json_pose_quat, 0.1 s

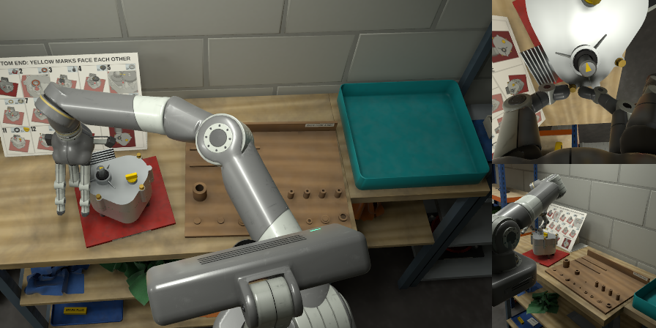R 624 435 165, 0 0 -100, -97 26 0, 13, tips 0 -19 158, 30 124 157, 0 17 160, -30 124 157. Base. Camera -229 240 1441, 52 -15 -84, -21 -98 4
{"arm": {"position": [0.624, 0.435, 0.165], "rotation": [0.000, -0.610, 0.792, 0.002], "gripper": 0.013, "thumb": [0.000, -0.019, 0.158], "index": [0.030, 0.124, 0.157], "middle": [0.000, 0.017, 0.160], "ring": [-0.030, 0.124, 0.157]}, "base": [0.000, 0.000, 0.000]}

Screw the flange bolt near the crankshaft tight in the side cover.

{"arm": {"position": [0.625, 0.434, 0.165], "rotation": [0.000, -0.663, 0.749, 0.001], "gripper": 0.014, "index": [0.030, 0.125, 0.157]}}
